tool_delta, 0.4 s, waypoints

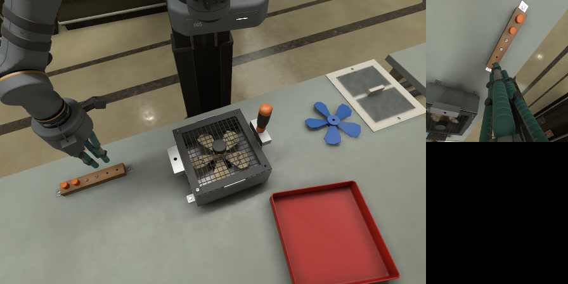R -338 585 293, 0 100 -1, -100 0 -3, 20. Base. Camera 687, -4 86 50, 100 4 0

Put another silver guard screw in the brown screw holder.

R461402451500500593500 B500500500
